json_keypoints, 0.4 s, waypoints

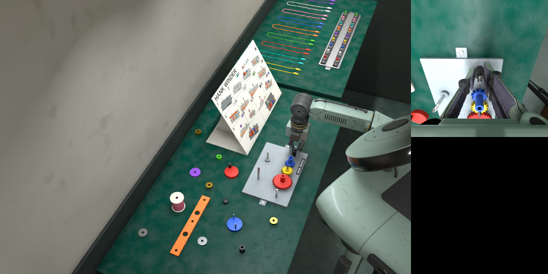R 611 -206 39, 0 1 -100, -88 -47 -1, 17. Base. Camera -140 713 1361, 57 -38 -73, -60 -80 -6
{"arm": {"points": [610.9, -207.1, 159.4, 627.7, -197.8, 39.5, 595.0, -215.0, 39.3]}, "base": [0.0, 0.0, 0.000]}

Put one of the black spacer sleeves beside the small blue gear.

{"arm": {"points": [610.9, -207.1, 159.4, 634.0, -194.5, 39.6, 588.7, -218.3, 39.2]}}
